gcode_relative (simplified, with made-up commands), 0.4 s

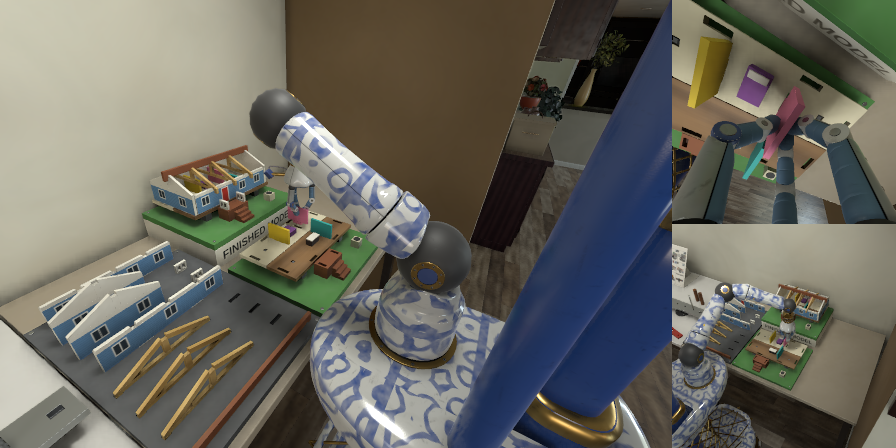R 503 -276 104, -1 3 -100, 0 -100 -3, 2, tips 0 -12 145, 7 5 143, -5 5 146. Base. Camera 27 415 558, 38 -77 -51, -88 -48 7

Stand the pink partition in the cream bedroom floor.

G91 G1 X1.4 Y-1.9 Z-2.3 A0.2 B-0.4 C-0.2 S24.2
M100 (thumb) -1.0 1.3 -0.9
M100 (index) 1.0 -0.1 1.0
M100 (middle) -1.0 -1.0 0.0
